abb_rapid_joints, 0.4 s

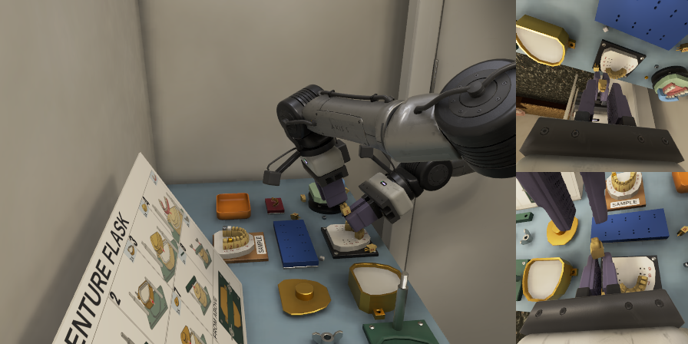R joints -2 4 -29 89 0 -28 6, 465 -23 77, 74 39 -54, 43 -90 -5, 7. L joints 48 6 -65 59 63 -90 72, 507 -1 139, -32 -14 -94, 45 -90 -2, 21. Torso joints 498. Base. Camera 474 751 501, 21 -90 -39, -97 -22 -1
T_ROB_R: MoveAbsJ [-2.1,3.7,-28.9,88.6,-0.4,-28.0,6.3], vmax, fine, tool0;
T_ROB_R: g_MoveTo 7.3;
T_ROB_L: MoveAbsJ [47.5,5.6,-64.6,59.3,63.4,-90.0,72.3], vmax, fine, tool0;
T_ROB_L: g_MoveTo 20.8;
Set_torso [498.0];
Set_base [0.0,0.0,0.0];

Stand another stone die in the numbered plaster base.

T_ROB_R: MoveAbsJ [-2.1,3.8,-29.0,88.6,-0.4,-28.1,6.3], vmax, fine, tool0;
T_ROB_R: g_MoveTo 0.4;
T_ROB_L: MoveAbsJ [47.5,3.4,-64.9,54.8,63.0,-90.1,73.7], vmax, fine, tool0;
Set_base [0.0,-0.1,0.0];
